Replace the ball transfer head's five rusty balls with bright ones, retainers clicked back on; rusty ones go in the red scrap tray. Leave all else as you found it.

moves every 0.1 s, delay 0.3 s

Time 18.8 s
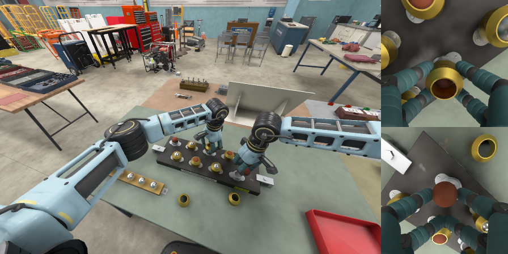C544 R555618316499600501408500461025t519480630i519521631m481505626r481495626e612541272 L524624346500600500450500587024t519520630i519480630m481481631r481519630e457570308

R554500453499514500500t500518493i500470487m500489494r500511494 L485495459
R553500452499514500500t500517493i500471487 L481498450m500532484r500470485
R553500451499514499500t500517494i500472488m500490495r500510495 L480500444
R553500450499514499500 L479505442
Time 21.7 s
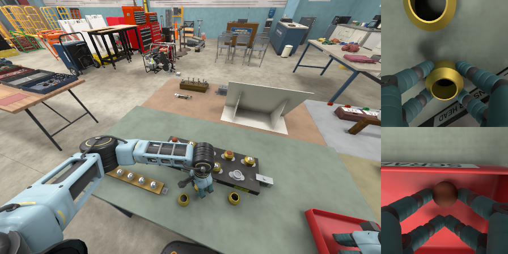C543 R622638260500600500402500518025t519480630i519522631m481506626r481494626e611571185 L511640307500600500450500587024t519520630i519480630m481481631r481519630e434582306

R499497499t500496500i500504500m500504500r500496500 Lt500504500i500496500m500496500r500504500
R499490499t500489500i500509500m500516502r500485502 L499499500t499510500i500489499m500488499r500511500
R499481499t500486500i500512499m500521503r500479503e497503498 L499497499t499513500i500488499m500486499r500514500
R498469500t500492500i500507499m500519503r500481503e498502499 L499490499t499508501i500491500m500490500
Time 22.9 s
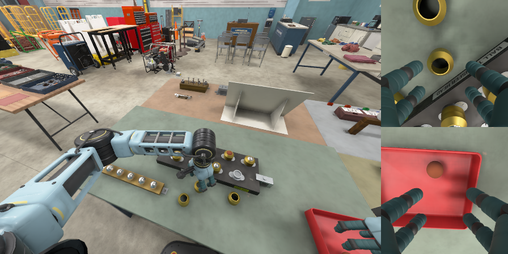C543 R616620265500600500401500513051t519467631i519534631m481532630r481468630e614571188 L510625310500600500450500587051t519533631i519466631m481466631r481536631e434577308

R450499553500488501500 L492499542r500499500
R450499553501488500500 L493503531
R450499552501488501500 L495505520
R450500553501488501500 L497504510
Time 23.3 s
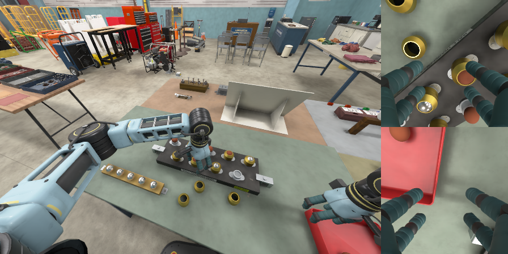C544 R601619282500600500400500501050t519467631i519533631m481533631r481467631e625565206 L508619324500600500450500587051t519533631i519466631m481466631r481534631e433572309

R450500553501488501500e488469584
R450499554501488501500
R450499554501488501500
R449499553501489501500
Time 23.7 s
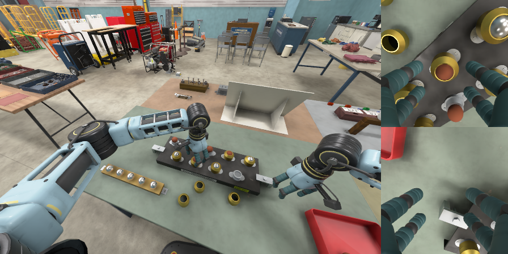C544 R585619299501600499401500487050t519467631i519533631m481533631r481467631e629554235 L506621331500600500450500587051t519533631i519466631m481466631r481534631e433571309

R449499553502488501500
R449499553502488501500
R451500551502489501500
R456501546501490501500
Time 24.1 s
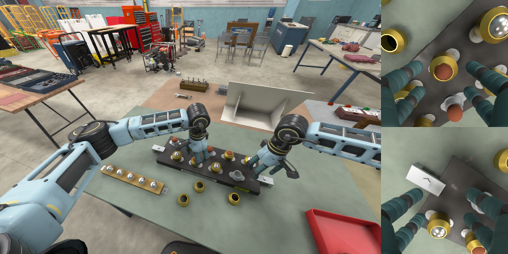C544 R568619317501600499404500473050t519467631i519533631m481533631r481467631e621546261 L506621331500600500450500587051t519533631i519466631m481466631r481534631e433571309

R463502538501491501500
R473504528
R482505518502496500500
R491503510
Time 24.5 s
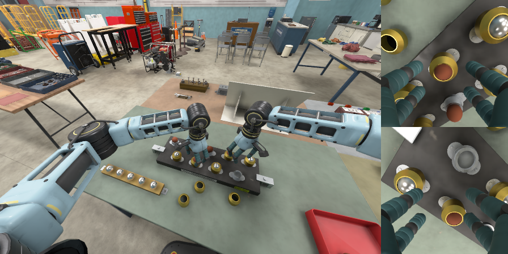C544 R552619333500600499408500461050t519467631i519533631m481533631r481467631e606545279 L506621331500600500450500587051t519533631i519466631m481466631r481534631e433571308

R496502504
Re497499502
hold
hold
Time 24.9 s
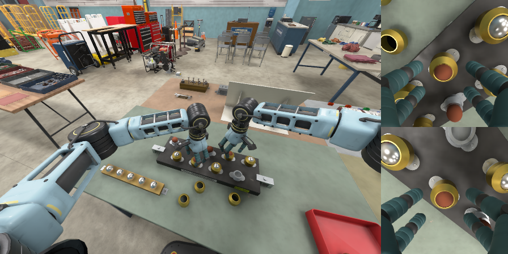C544 R547620340500600500410500457050t519467631i519533631m481533631r481467631e598547285 L506621330500600500450500587051t519533631i519466631m481466631r481534631e433571308

hold
R500509498t500505500i500495500m500495499r500505499 L499509499t500495500i500505500m500505500r500495500
R500518498 L500518499
R500524498t500505500i500495500m500495500r500505500 L500524499t500495500i500505500m500505500r500495500
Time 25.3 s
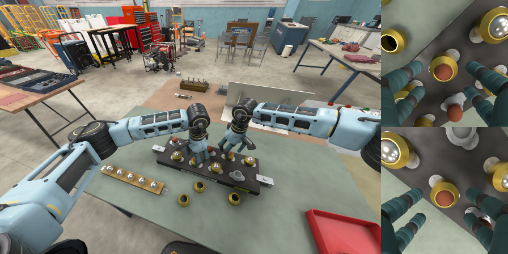C544 R546621340500600500410500457050t519467631i519533631m481533631r481467631e598547286 L506621331500600500450500587051t519533631i519466631m481466631r481534631e433572308

R500523499t500505500i500495500m500495500r500505500 L500523499t500495500i500505500m500505500r500495500
R500518499t500504500i500495500m500496500r500504500 L499517499t500495500i500506500m500505500r500495500
R500511499t500504500i500495500m500495500r500505500 L499511499t500495500i500506500m500505500r500495500
R500505499t500504500i500495500m500495500r500505500 Lt500495500i500506500m500505500r500495500
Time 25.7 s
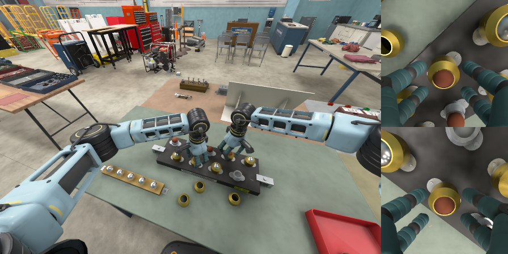C544 R546626340500600500410500457041t519472631i519529631m481529631r481471631e597549286 L506627331500600500450500587041t519528631i519471631m481471631r481529631e433573308

Rt500504500i500495500 Lt500495500i500506500m500505500r500495500
R500500499t500504500i500495500m500496500r500504500 Lt500495500i500501500m500499500r500495500
Rt500499500i500501500m500501500r500504500 Lt500500499m500499500r500495500
Rt500503499i500494498m500495499r500505499 Lt500498500i500504499m500502500r500499500
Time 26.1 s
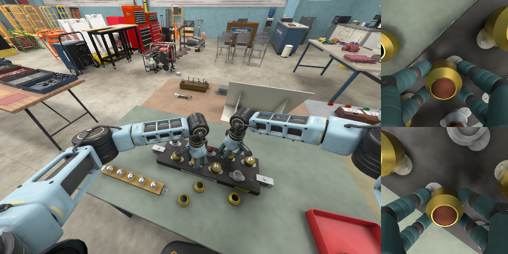C544 R546631340500600500410500457030t519477631i519523631m481523631r481477631e597551287 L506631331500600500450500587029t519522631i519477632m481476631r481523631e433575308

R500497499t500512496i500481493m500482494r500517494 L500497499t500490497i500518494m500517495r500488496
R500490499t500519493i500470487m500471488r500527488 L500490499t500483493i500529488m500528489r500477490
R500481500t500515495i500476491m500476491r500522491 L499481499i500527489m500526490
R501470501t500516494i500474489m500474489r500525489 L498471497t499483493i500528487m500527488r500475488
R502467505t499514496i500477491m500478491r500522491 L496466495t499485495i500525489m500525490r500477490
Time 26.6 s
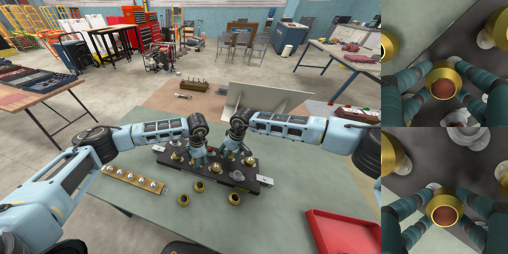C544 R547630340500600500410500457025t519480630i519521631m481521631r481480631e597551287 L506630330500600500450500587025t519519631i519479631m481478631r481520631e433575307

R505475517 L490470490t499486495m500524490
R509489529 L483480484t499484494i500527488m500527488r500475489
R513508540 L473494475t499482492i500530485m500530486r500472486
R515522546500500500500t499515494i500476490m500476490r500523490 L466506469t499480491i500533483m500533484r500469484
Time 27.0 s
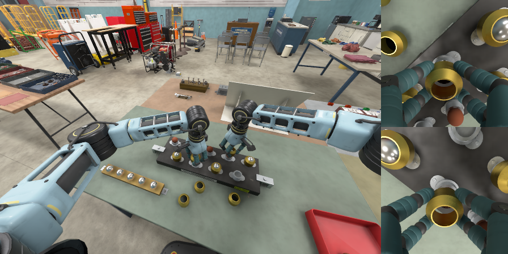C544 R547621341500600501410500457023t519480630i519520631m481520631r481480631e598548286 L506621330500600500450500587022t519518630i519480631m481479631r481519630e433572308

R513532540t499517493i500473488m500473488r500526488 L464518466
R510537529t499519492i500470485m500470485r500529485 L467527468
R506537516t499520491i500468484m500469484r500531484 L474534475
R503535507 L482537482
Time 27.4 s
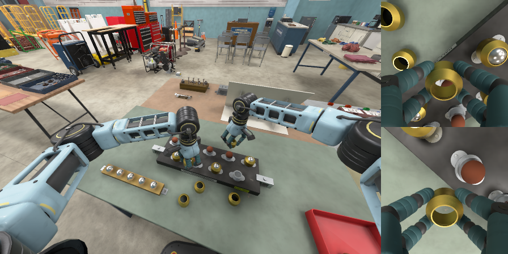C544 R551624355500600499410499457023t519480630i519520631m481520631r481480631e591551290 L497619322500600501450499587021t519518630i519480631m481479631r481519630e424572306

R502528501 L490536489t499483493i500530486m500529486r500472486
R500520499 L496534494t499485494i500527488m500526488r500475488
R501511499t499516494i500472487m500472487r500527488 L499527498t499483493i500530486m500529486r500472486
R500505499t499512495i500478490m500477490r500521491 L500520499t499481492i500533484m500532484r500469484
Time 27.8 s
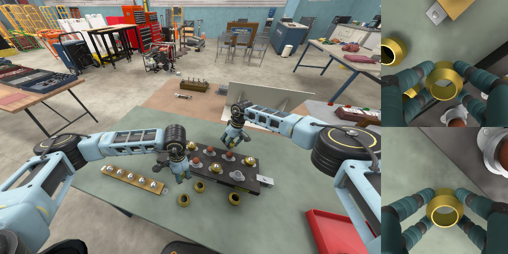C544 R553636361500600499410500457022t519481630i519520631m481520631r481481630e584559293 L489631314500600501450500587021t519518630i519480631m481479631r481519630e414576301

hold
Lt499486495i500525489m500525489r500476489
Ri500478491m500478491 L500501499t499487495i500523490m500523490r500478490
hold
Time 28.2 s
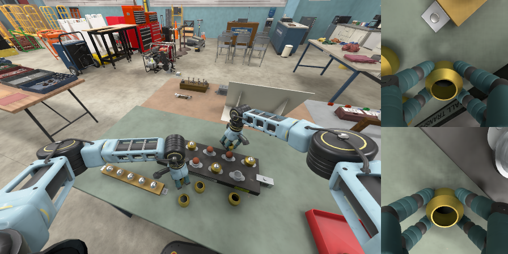C544 R553640361500600500410500457023t519480630i519520631m481520631r481481630e583562293 L488640313500600500450500587021t519518630i519480631m481479631r481519630e413580299

hold
R500499499t500507498i500489496m500488496r500511496 L500499499t499493498i500512496m500512496r500488496
Rt500499500i500500499m500499500r500499500 Lt500499500i500499500m500499500r500499500
Rt500498500i500502500m500502500r500498500 Lt500502500i500498500m500498500r500502500
Rt500496500i500504500m500504500r500497500 Lt500504500i500496500m500497500r500504500
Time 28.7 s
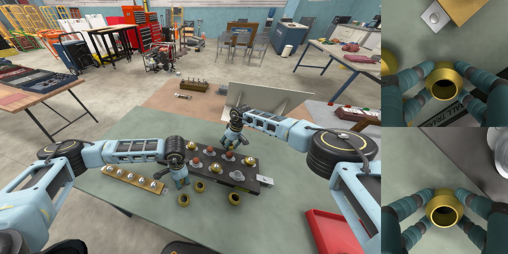C544 R553640361500600500410500457023t519480630i519520630m481520631r481480630e583562293 L488640313500600500450500587022t519518630i519480631m481479631r481519630e413580299

R500498498t500493500i500508500m500508500r500493500 L500499499t500507500i500494500m500495500r500507500
R500497498t499492501i500509500m500508500r500492500 L500497499t499508500i500494500m500494500r500507500
R500490498t499496501i500505500m500505500r500494500 L500490499t499505500i500496500m500497500r500504500
R500481498r500498500 L500481499i500499500r500503500
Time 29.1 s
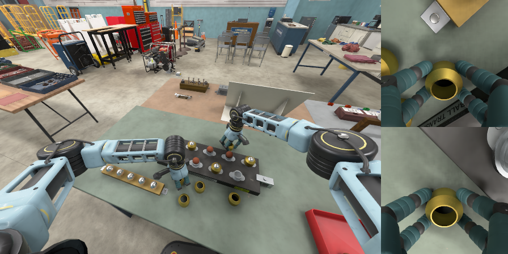C544 R553640361500600500410500457029t519477630i519522630m481523631r481477631e583562293 L488640313500600500450500587028t520521630i519477631m481476631r481522631e413580299

R498468498i500502501 L498469498
R493458497 L494459497
R482454494 L485455495r500500501
R470457490e493476502 L475458492
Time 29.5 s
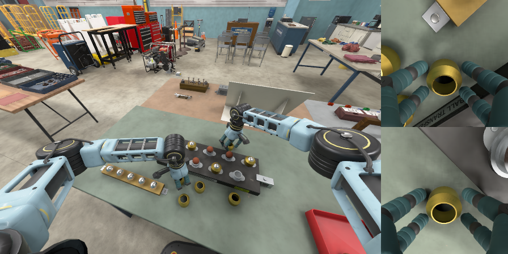C544 R553637361500600500410500457042t518471631i519529630m481529631r481470631e583561293 L488637313500600500450500587040t519528631i519472631m481472631r481528631e413579299

R455469485i500499500 L461470489t500500501r500499500
R444482482 L452482487
R441492481 L450495486
R445498482 L454503486
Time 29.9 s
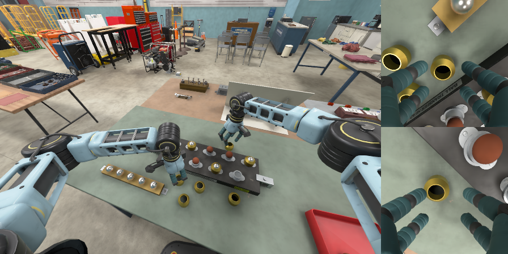C544 R548623359500600501410500457043t518471631i519530631m481530631r481471631e584553293 L484624312500600501450500587040t519528631i519472631m481472631r481528631e409574299

R458502486 L464514489
R471507490 L476522492
R485514494 L487525495
R494520497 L495522497
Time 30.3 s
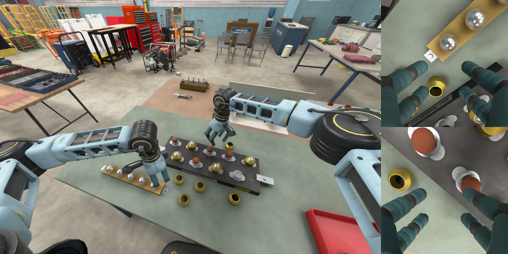C544 R530619354501600500410501457042t518471631i519530631m481530631r481471631e578549295 L469620308501600501450500587040t519528631i519472631m481472631r481527631e395569288

R499520498 L499514498
R501517499
R501511499
hold
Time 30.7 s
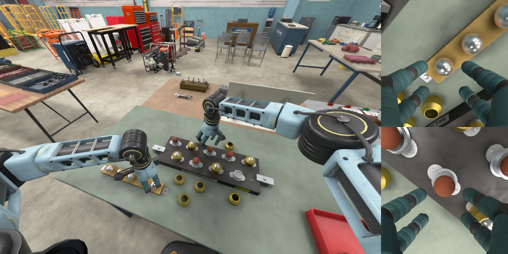C544 R522623351500600500410500457042t518471631i519530631m481530631r481471631e573551296 L462627306500600500450500587040t519528631i519472631m481472631r481527631e390570282

hold
hold
hold
hold
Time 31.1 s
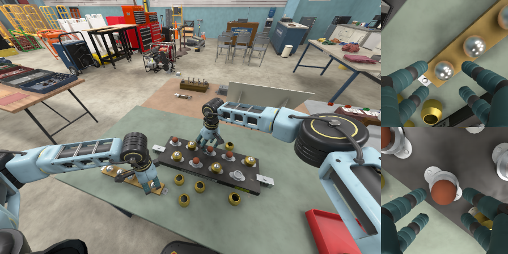C544 R522628351500600500410500457042t518471631i519530631m481530631r481471631e573554296 L462629305500600500450500587040t519528631i519472631m481472631r481527631e390571282

hold
R502499498 L502499499
L503499499
hold
R502499499
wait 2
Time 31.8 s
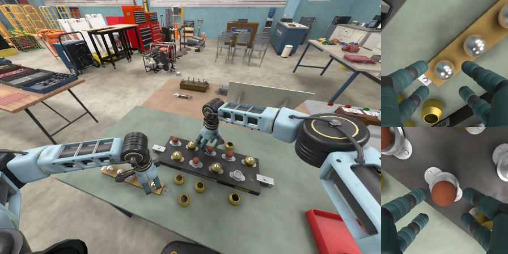C544 R522628351500600500410500457042t518471631i519530631m481530631r481471631e573554296 L463629305500600500450500587040t519528631i519472631m481472631r481527631e390571282

hold
R501501499t500512500i500488500m500489500r500511500 L500507499t500494500i500505500m500505500r500495500
R501502499 L500514499
Rt500507500i500492500m500492500r500508500 L500518499t500494500i500505500m500505500r500495500
R500501499t500504498i500490497m500492498r500507498 L500518498t500494500i500505500m500505500r500495500
Rt500512495i500478491m500482493r500518493 L500513498t500494500i500505500m500505500r500495500
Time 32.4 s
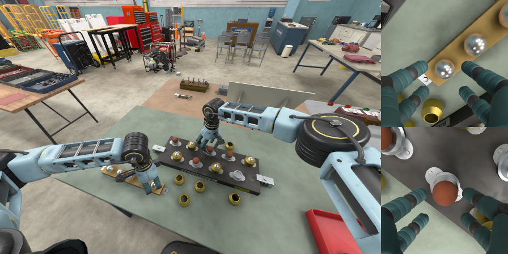C544 R523628351500600500410500457037t518474631i519527631m481528631r481473631e573554296 L463629306500600500450500587037t519527632i519473631m481473631r481527631e390571282

Rt500520491i500468484m500473486r500527486 L501509499t500494500i500505500m500505500r500495500
Lt500494500i500505500m500505500r500495500
Rt500523491i500466483m500484492r500516492 Lt500494500i500505500m500505500r500495500
R501498498t500522491i500467484m500486493r500514493 Lt500494500i500505500m500505500r500495500
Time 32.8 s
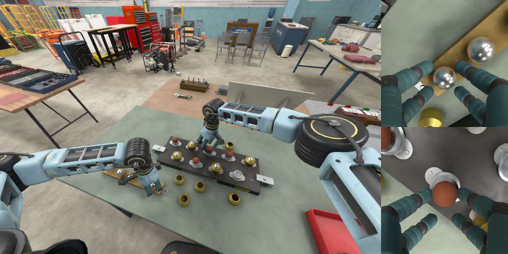C544 R523628351500600500410500457026t518479631i519522631m481514629r481486629e573554296 L463635305500600500450500587023t519518632i519479631m481479631r481520631e391573282

R501496498t500521492 Lt500494500i500505500m500505500r500495500
R501489498i500468485m500487493r500513493 Lt500500499i500505500m500505500r500495500
R502482498t500520493m500488494r500512494 Li500505500m500499500r500501500
R506474494t500519493i500470486r500511494 Lt500490496i500512495m500511495r500489495
